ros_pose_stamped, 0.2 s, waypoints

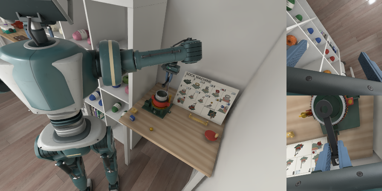R 283 -591 250, 1 0 -100, 71 71 0, 16. L 510 204 456, 0 0 -100, 0 100 0, 110. Base. Camera -481 -224 801, 73 -19 -65, -20 -98 6
right_pose: {position: {x: 0.2833, y: -0.5914, z: 0.2499}, orientation: {x: 0.382, y: 0.924, z: 0.000, w: 0.006}}
right_gripper: {position: 0.0156}
left_pose: {position: {x: 0.5099, y: 0.2038, z: 0.4559}, orientation: {x: 0.000, y: -1.000, z: 0.000, w: 0.000}}
left_gripper: {position: 0.1100}
base: {forward: 0.0000, left: 0.0000, turn_left: 0.000}

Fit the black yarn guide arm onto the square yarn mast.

right_gripper: {position: 0.0204}
base: {forward: -0.0001, left: 0.0000, turn_left: 0.000}
